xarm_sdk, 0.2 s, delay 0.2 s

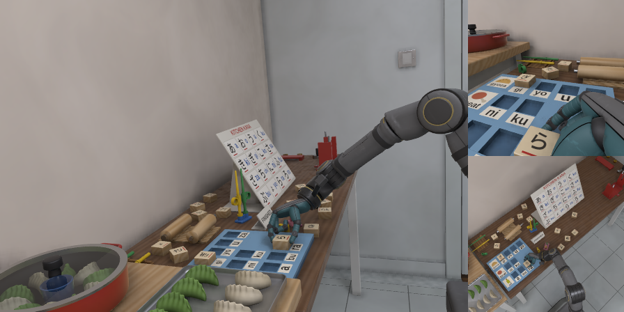R 530 -35 38, 0 73 -68, 100 0 -1, 21, tips 12 16 105, 12 61 105, 5 38 52. Base. Camera 285 793 404, 38 -91 -18, -92 -37 -10
arm.set_servo_cartesian([530.0, -34.6, 37.8, -179.6, -46.8, 89.8])
arm.set_gripper_position(221)
arm.move_thumb(11.9, 15.9, 104.6)
arm.move_index(12.1, 61.2, 105.2)
arm.move_middle(5.5, 37.7, 52.5)
base.move(0.0, 0.0, 0.0)

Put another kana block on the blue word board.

arm.set_servo_cartesian([529.6, -34.1, 44.0, -179.5, -46.8, 89.7])
arm.set_gripper_position(63)
arm.move_thumb(13.3, 29.9, 102.2)
arm.move_index(14.6, 49.4, 102.5)
arm.move_middle(5.5, 37.2, 52.7)
base.move(0.1, -0.1, 0.0)
